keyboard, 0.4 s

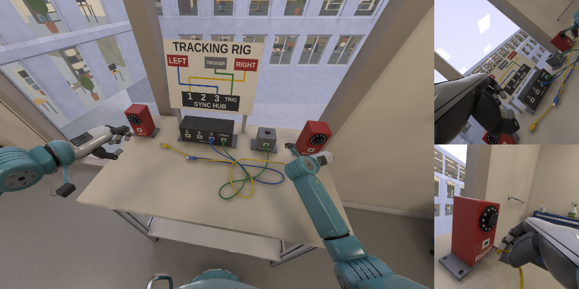R 414 509 412, 29 75 59, 93 -36 1, 6, tips 12 35 124, 22 51 122, 6 61 125. L -290 353 337, 24 82 52, -50 56 -66, 16, tips 17 -25 107, 17 -68 108, 6 -43 74. Base. Head 0 46. Camera 570, 0 72 69, 100 0 0

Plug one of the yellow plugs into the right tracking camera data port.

R> a24 f4 s14 i3 q14 j4 x6
